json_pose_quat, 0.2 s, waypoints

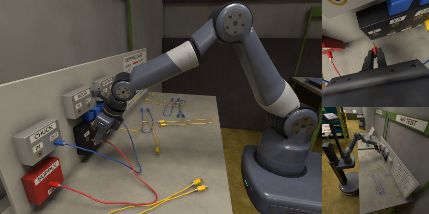R 683 124 113, 49 -1 -87, 0 -100 1, 13. Base. Camera 343 639 458, 21 -91 -37, -97 -22 0
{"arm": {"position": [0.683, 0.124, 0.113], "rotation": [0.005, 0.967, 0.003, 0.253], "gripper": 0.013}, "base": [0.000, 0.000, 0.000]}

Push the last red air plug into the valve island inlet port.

{"arm": {"position": [0.686, 0.122, 0.103], "rotation": [0.004, 0.967, 0.002, 0.253], "gripper": 0.000}}
